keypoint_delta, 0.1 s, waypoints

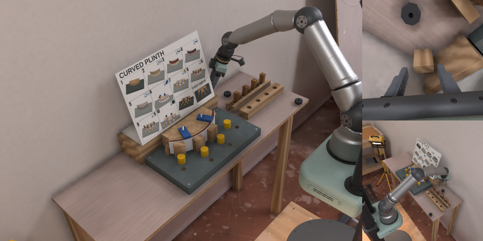R 67 1015 1531, -38 93 -1, 2 0 -100, 53. Base. Camera 1958, -5 63 78, 100 7 0

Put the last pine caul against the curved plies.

R491521498500499501500499501 B500501500
